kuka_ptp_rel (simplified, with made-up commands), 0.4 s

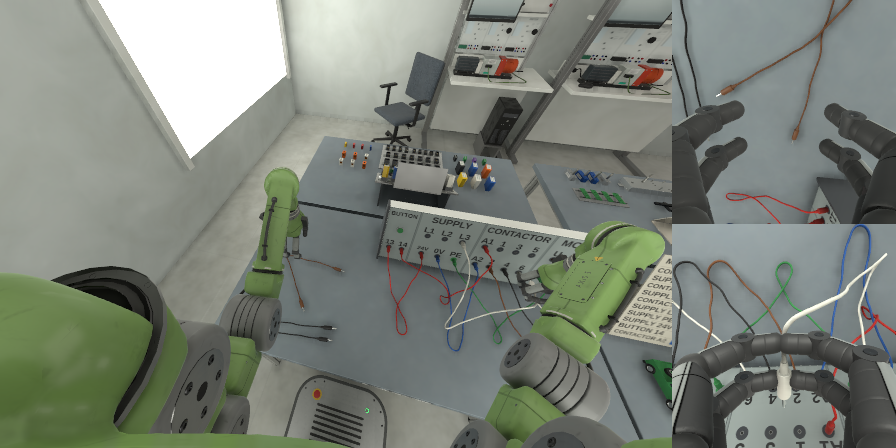R joints 32 1 79 30 126 140 4, 482 -451 1054, 0 0 -100, 0 100 0, 0, tips 19 -7 129, 18 4 128, -18 11 131, -18 -12 132. L joints 7 -17 79 55 72 -161 -109, 482 249 1056, 0 0 -100, 99 12 0, 68, tips 18 42 144, 18 -42 144, -18 -42 144, -18 42 144. Torso joints 821. Base. Head 14 50. Camera 107 19 1663, 62 16 -77, 25 -97 0

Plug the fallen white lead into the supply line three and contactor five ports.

R: PTP_REL {A1 0.06, A2 0.01, A3 -0.02, A4 0.00, A5 0.03, A6 -0.01, A7 -0.04}
L: PTP_REL {A1 -0.05, A2 -0.08, A3 0.08, A4 0.02, A5 0.00, A6 -0.02, A7 0.06}
L: GRIP(67.6)
SET_base({forward 9.5, left -14.9, turn_left 0.06})
